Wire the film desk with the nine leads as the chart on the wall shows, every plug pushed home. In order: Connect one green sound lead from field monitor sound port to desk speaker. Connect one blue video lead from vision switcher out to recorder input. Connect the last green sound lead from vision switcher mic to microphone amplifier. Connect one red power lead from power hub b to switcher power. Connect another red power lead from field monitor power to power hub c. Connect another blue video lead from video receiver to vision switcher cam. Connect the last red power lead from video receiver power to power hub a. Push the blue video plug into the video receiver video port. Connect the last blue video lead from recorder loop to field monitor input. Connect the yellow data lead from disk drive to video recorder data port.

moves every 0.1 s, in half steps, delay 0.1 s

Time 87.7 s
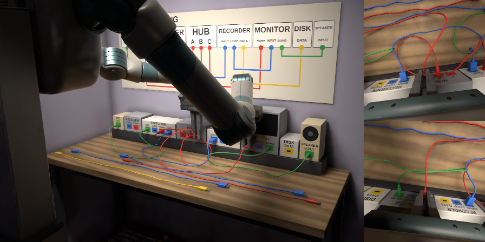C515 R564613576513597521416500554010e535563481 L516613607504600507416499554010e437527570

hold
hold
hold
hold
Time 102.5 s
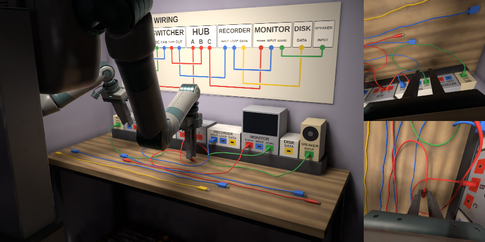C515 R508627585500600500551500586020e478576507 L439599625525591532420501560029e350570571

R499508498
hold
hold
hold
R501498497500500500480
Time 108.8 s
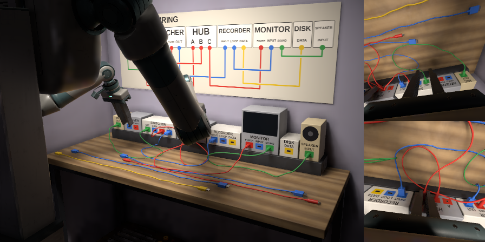C515 R515613607521593531416501554010e508571503 L439599625525591532420500560029e350569571

R501500502
hold
R495488494 L497498495500498500500
R494474487 L498500492500494500500
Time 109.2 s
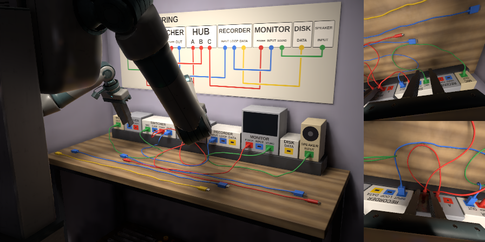C515 R516614608521593531416501554029e508570504 L439599625525591532420500560029e350570571

R504464471503506501500 L497502490497486499500
R521462447502516504500 L498506487496476497500
R545470420503526505500 L498510483496468496500
R566482403502536508500e529518432 L498512479493464495500
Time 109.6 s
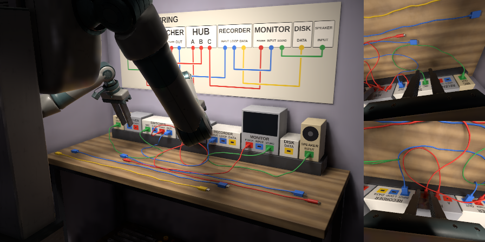C515 R516609604521592532418500557029e509571501 L439600624523592533416502554029e351571570

R578498392503540510500 L496512478493462495500
R584504391504544509500 L496514478494460492500
R586508390504544509500 L496516478494460492500
R584506391506544508500 L496514478494460492500
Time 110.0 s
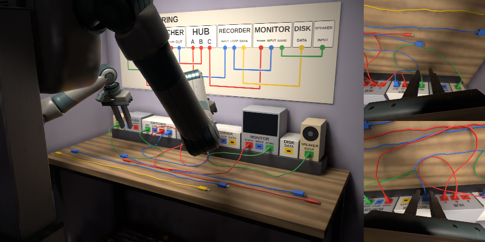C515 R528607587523593529432494573029e513575488 L438602620519592534406507534029e355575564

R585506388505544506500 L494514479495460494500
R584506391505544506500 L494514479496458493500
R586506390505544506500 L493514477496458493500
R584506391507544505500 L495514476496460491500
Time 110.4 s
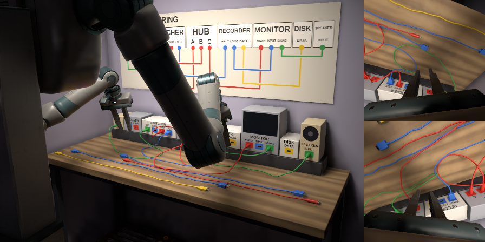C515 R543609568526593526454488588029e515579473 L437605617515593535401512511029e359579557

R584506389507544505500 L495514476496460491500
R584506389507544505500e507504423 L494514479497460490500e522518463
R584504391508544503500e507502428 L494514479498460492500e522518463
R584506391508544503500 L494516479500460491500e521516461
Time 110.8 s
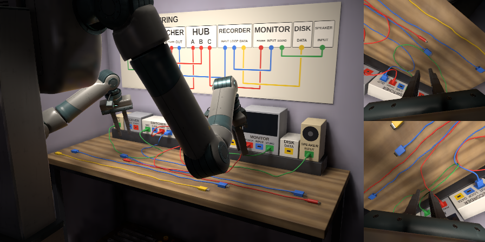C515 R557610550528593523478483596029e516580459 L437607613512593535402518486029e363582550

R584506391508544503500 L494516479500460491500
R584506391508544503500 L494518479499458494500
R583504392509544500500 L494520479499458494500
R582506390509542500500 L494522479498458496500
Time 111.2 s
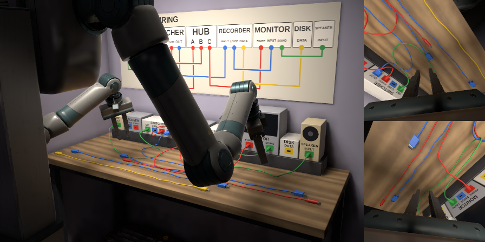C515 R572611531531593520504477597029e515581447 L436610610508593537410522464029e367585543

R581508393507544501500 L493526481498460496500
R580512396504544500500 L493528481497460499500
R567524411499542503500 L494534483496460500500
R549540433489540505500e512496510 L495538485493462504500
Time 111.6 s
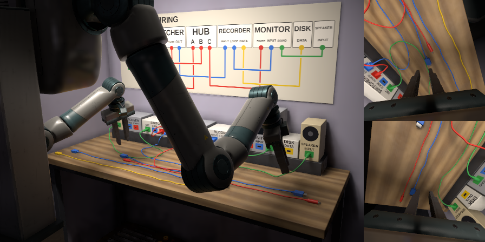C515 R586613513535592516529473592029e514581439 L435615606501593537422523442029e372587535

R530546456482532509500 L495536489490470507500
R513540478482524509500 L496530493490478507500
R504524489487514506500 L496520497
R496512497 L496510497496494502500
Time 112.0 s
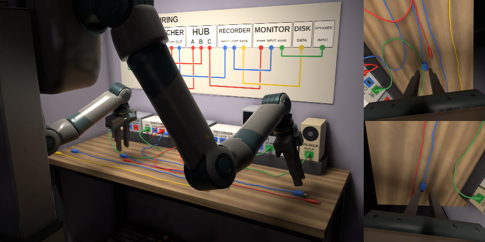C515 R593620504533594503548481586029e516580442 L435621604491595531433518427029e379587532

L496502497498498501500
hold
L497498499
hold
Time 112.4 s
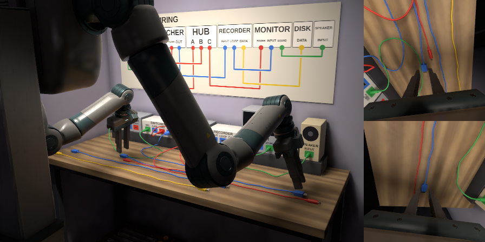C515 R593622503531595499551484585029e516580443 L435622604489595529435516425029e381587532

hold
R497496499
L496500500
R496496500 L494500501
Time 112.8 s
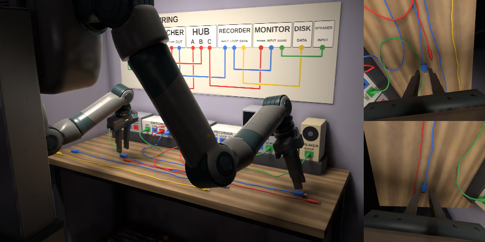C515 R593622504531595499551484585029e516580443 L435623604489595529435516425029e381587533

hold
hold
hold
R496500500496500502500 L497502499497500504500
R495506503491502504500 L499506498494500505500
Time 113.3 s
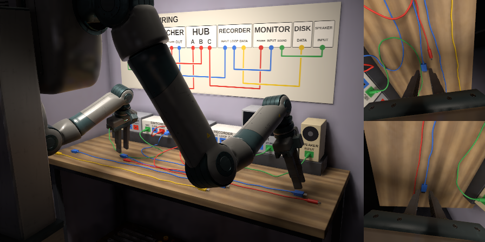C515 R593622504531595499551484585029e516580444 L434623605489595529435516426029e380587533

R496514504484504508500 L504512498487500511500
R494522505479506512500 L505518497483498515500e533484535
R496526504481504512500 L505524497485498514500
R495528503487502509500 L503528496487500511500
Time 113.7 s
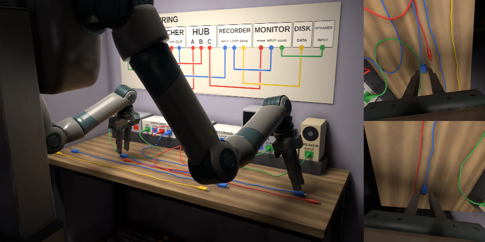C515 R592625504527596491553493585029e519579448 L435625604484596524435508425029e384585536

R496526500493502504500 L500526496
R495522498 L498522496
L496514497
R497506499 L497508499
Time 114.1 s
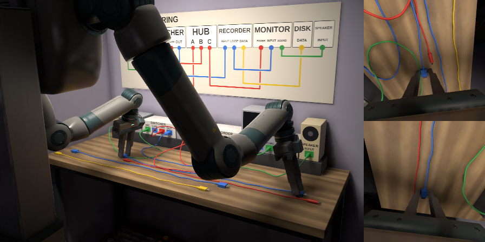C515 R592630505523596485554500584029e520579452 L436630604479596518435500424029e386584538

hold
hold
hold
hold
L497506499496500497500
